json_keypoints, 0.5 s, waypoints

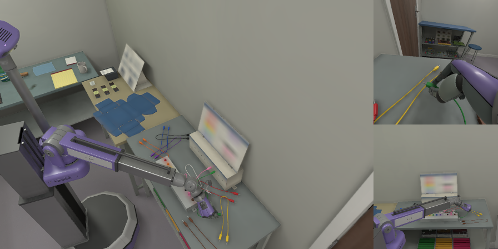R 770 -534 59, 50 -8 -86, -12 -99 2, 0, tips 16 39 122, 16 61 122, 7 33 78, -8 29 68, -17 30 58. Base. Camera 445 -1112 1392, 21 68 -70, 95 -32 -3
{"arm": {"points": [710.0, -524.7, 162.2, 771.5, -524.3, 58.7, 769.2, -544.2, 59.1], "thumb": [16.3, 39.3, 122.1], "index": [15.9, 60.8, 122.0], "middle": [6.9, 33.1, 77.6], "ring": [-7.9, 28.5, 67.7], "little": [-16.5, 30.0, 58.3]}, "base": [0.0, 0.0, 0.000]}

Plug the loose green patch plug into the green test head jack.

{"arm": {"points": [697.9, -458.0, 251.4, 759.5, -477.7, 149.9, 765.6, -494.7, 158.8], "thumb": [18.2, 62.4, 111.1], "index": [19.9, 39.1, 115.0], "middle": [6.8, 32.4, 70.2], "ring": [-7.9, 28.5, 63.7], "little": [-16.6, 31.0, 57.3]}}
